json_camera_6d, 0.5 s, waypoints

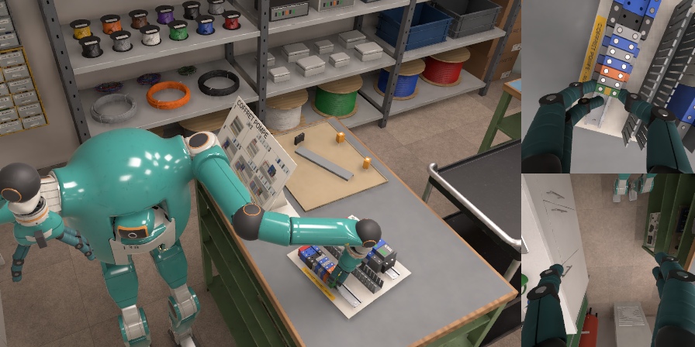R -437 190 1014, -2 74 67, 89 -29 34, 126, tips 0 -75 146, 12 74 147, -12 74 147. L 234 298 1403, -16 62 76, 61 -55 57, 23, tips 0 21 145, 12 -23 147, -12 -13 144. Base. Camera 1215, 2 -74 -67
{"right": {"position": [-0.437, 0.190, 1.014], "rotation": [-0.449, -0.606, 0.657, 0.894, -0.288, 0.345], "gripper": 0.126, "thumb": [0.000, -0.075, 0.146], "index": [0.012, 0.074, 0.147], "middle": [-0.012, 0.074, 0.147]}, "left": {"position": [0.234, 0.298, 1.403], "rotation": [-0.777, -0.559, 0.291, 0.609, -0.547, 0.575], "gripper": 0.023, "thumb": [0.000, 0.021, 0.145], "index": [0.012, -0.023, 0.147], "middle": [-0.012, -0.013, 0.144]}, "base": [0.000, 0.000, 0.000]}

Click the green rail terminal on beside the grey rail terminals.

{"right": {"position": [-0.437, 0.188, 1.013], "rotation": [-0.448, -0.607, 0.656, 0.894, -0.287, 0.345], "gripper": 0.126, "thumb": [0.000, -0.075, 0.146], "index": [0.012, 0.074, 0.147], "middle": [-0.012, 0.074, 0.147]}, "left": {"position": [0.234, 0.305, 1.409], "rotation": [-0.778, -0.553, 0.296, 0.609, -0.550, 0.572], "gripper": 0.008, "thumb": [0.000, 0.012, 0.142], "index": [0.012, -0.010, 0.143], "middle": [-0.012, -0.013, 0.144]}, "base": [0.000, 0.000, 0.000]}
